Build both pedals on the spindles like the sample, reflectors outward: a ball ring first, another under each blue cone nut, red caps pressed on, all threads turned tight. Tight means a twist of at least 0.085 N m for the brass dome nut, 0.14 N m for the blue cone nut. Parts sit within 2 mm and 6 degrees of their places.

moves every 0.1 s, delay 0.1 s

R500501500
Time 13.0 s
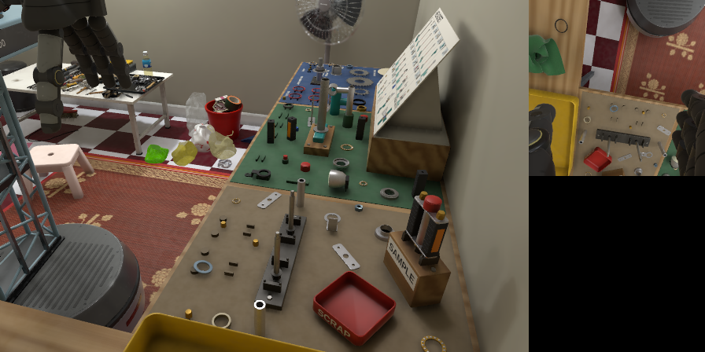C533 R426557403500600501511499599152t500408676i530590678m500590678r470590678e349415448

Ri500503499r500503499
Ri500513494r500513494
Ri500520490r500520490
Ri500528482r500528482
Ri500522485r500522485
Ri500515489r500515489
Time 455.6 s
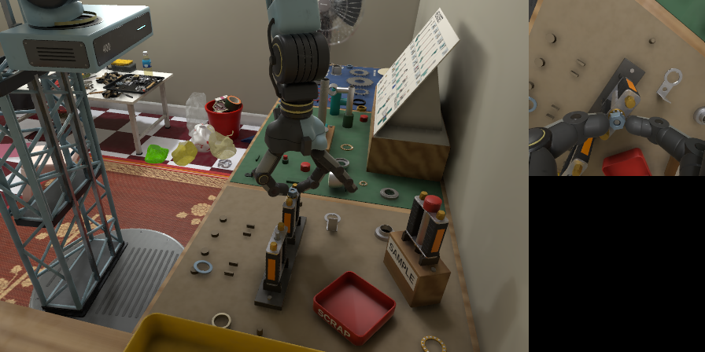C533 R513617422500600500593500537017t500480658i530622659m500520660r470622659e486453482

R501501500500489500500t500501499i500500499m500497499r500500501
R501502501500516500500i500496503m500495498r500494505
R500501500500538500500i500494505r500493506e509508519
R500501500500548500500t500503499i500492506r500493505
R500502500500549500500i500492506r500499501e511513525
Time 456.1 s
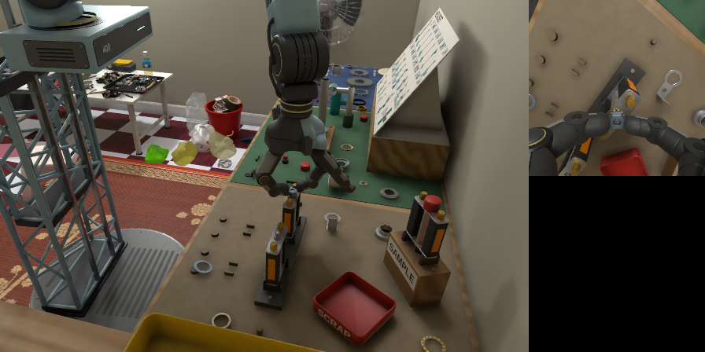C533 R513617422500600500597500522014t500480657i530620661m500518659r470616665e485453481

R500502499500549500500i500492506
R500502499500548500500i500494505r500503498
R500502499500547500500i500494504r500501499e509513521
R499502499500547500500
R499502499500546500500e508514519
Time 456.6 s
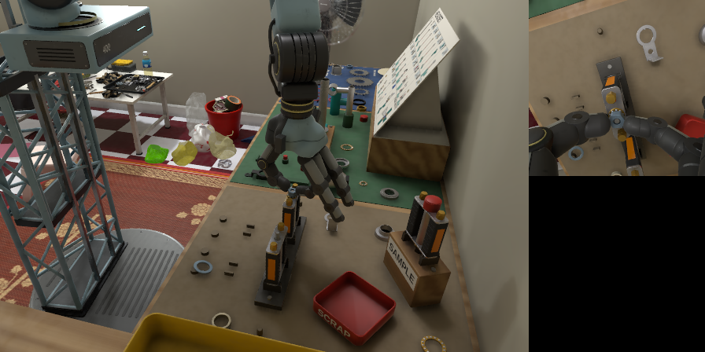C533 R513617422500600500579500439014t500481658i530609669m500518659r470615665e491460493

R499503499500544500500t500502499r500499501
R500503499500518500500t500501500m500499500r500499500
R500503500500483500500t500499500i500501500m500500501e498495495
R500503500500461500500m500501500
R499503500500454500500t500499500r500504497e493488483
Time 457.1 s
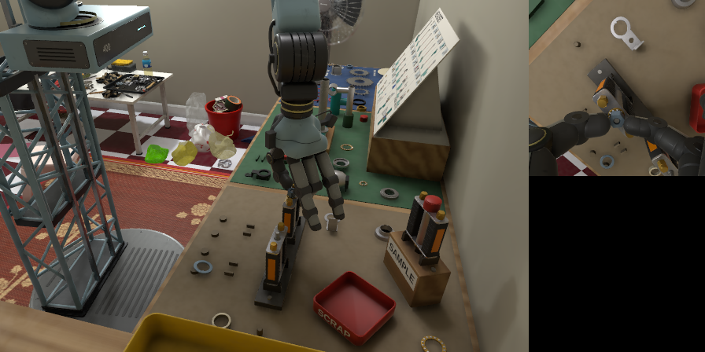C533 R513617422500600500561500421015t500480658i530609669m500518659r470610669e493463498

R500501500500453500500t500498500m500502500r500505496
R500501500500452500500t500498500m500502500
R500501500500452500500t500498500m500502500r500505496e490485480
R499501500500452500500t500502500i500516487m500500501r500515488
R500500501500451500500t500505500m500497501
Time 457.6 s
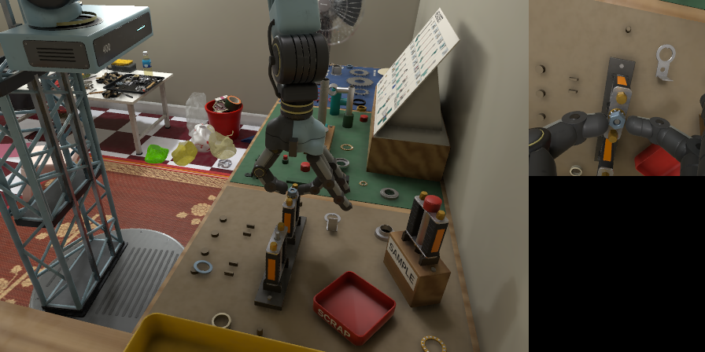C533 R513617422500600500600500496019t500478658i530609669m500521659r470610669e489457487

R500500501500450500500i500513489e488487478
R500501500500461500500t500501500m500496500
R501502500500481500500m500499499
R501502500t500501499i500498502m500496498r500499501
Rt500502499i500496504r500496504
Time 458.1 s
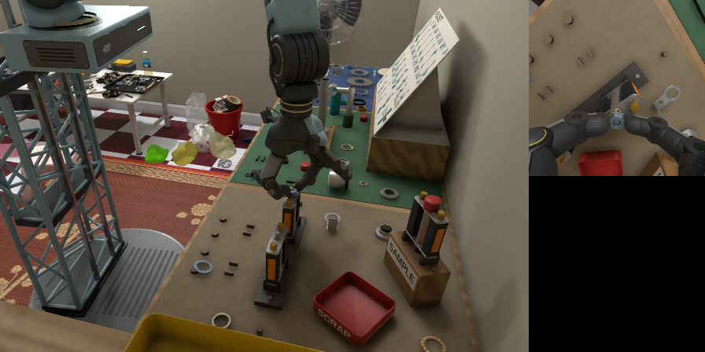C533 R513617422500600500583500556015t500480658i530624657m500519660r470624657e484451478

Ri500495505r500494505
R500501500500511500500i500492506r500494505
R501502500500531500500i500492506r500495504e508507517
R501502500500545500500t500503499i500492506m500496499r500494504
R500502500500549500500i500493505e512514525
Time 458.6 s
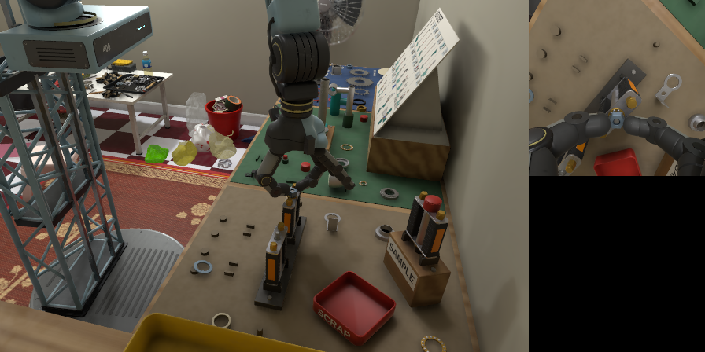C533 R513617422500600500596500530013t500480657i530615665m500517659r470617664e485453481

R500502499500550500500i500494504r500496503
R500503499500549500500t500503499r500495504
R500503499500548500500r500495503e509514521
R500503499500547500500r500498501
R500503500500547500500e508514520
